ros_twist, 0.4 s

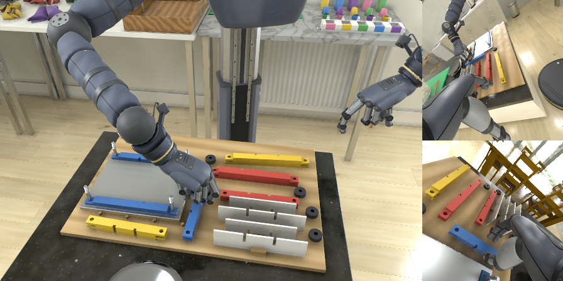R 518 -247 60, 0 0 -100, 35 94 0, 27, tips 15 26 125, 24 68 125, 7 67 125, -10 40 66, -22 39 59. L 440 180 146, 0 0 -100, 5 100 0, 96, tips 15 12 123, 24 -105 124, 6 -106 125, -10 -40 67, -21 -39 60. Base. Camera 1040 -292 635, -77 12 -62, 17 99 -2

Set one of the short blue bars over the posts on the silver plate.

right_twist: {linear: {x: -0.001, y: -0.002, z: -0.052}, angular: {x: 0.00, y: -0.02, z: 0.00}}
right_gripper: {position: 0.027}
right_thumb: {thumb_x: 0.000, thumb_y: 0.000, thumb_z: 0.000}
right_index: {index_x: 0.000, index_y: 0.000, index_z: 0.000}
right_middle: {middle_x: 0.000, middle_y: 0.000, middle_z: 0.000}
right_ring: {ring_x: 0.000, ring_y: 0.000, ring_z: 0.000}
right_little: {little_x: 0.000, little_y: 0.000, little_z: 0.000}
left_twist: {linear: {x: 0.000, y: 0.000, z: 0.000}, angular: {x: 0.00, y: 0.00, z: 0.00}}
left_gripper: {position: 0.096}
left_thumb: {thumb_x: 0.000, thumb_y: 0.000, thumb_z: 0.000}
left_index: {index_x: 0.000, index_y: 0.000, index_z: 0.000}
left_middle: {middle_x: 0.000, middle_y: 0.000, middle_z: 0.000}
left_ring: {ring_x: 0.000, ring_y: 0.000, ring_z: 0.000}
left_little: {little_x: 0.000, little_y: 0.000, little_z: 0.000}
cmd_vel: {linear: {x: 0.000, y: 0.000}, angular: {z: 0.000}}
